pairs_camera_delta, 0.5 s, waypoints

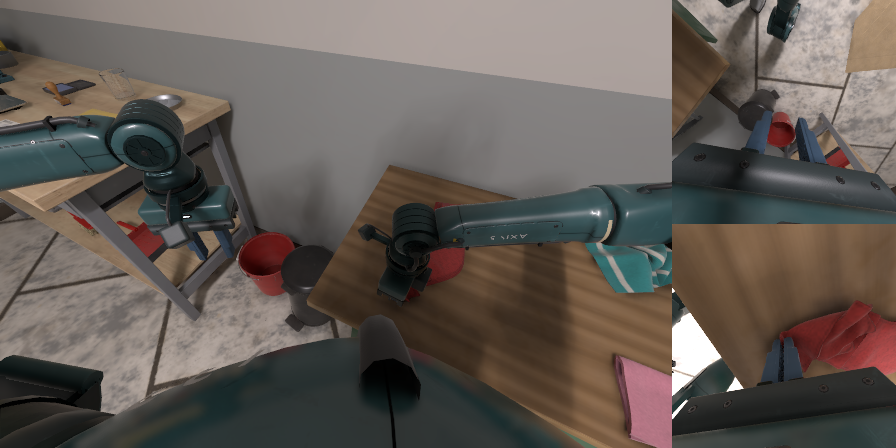R 124 142 520, 6 64 77, 52 -67 53, 3. L -205 45 430, 0 68 73, -99 9 -8, 34. Base. Camera 1294, 0 -68 -73

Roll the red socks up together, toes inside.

R: position x=-6 y=+8 z=-7 rotation rx=-0.5 ry=-0.3 rz=+0.3 grip=-3 | L: position x=+0 y=+0 z=+0 | base forward=+0 left=+0 turn_left=+0.0
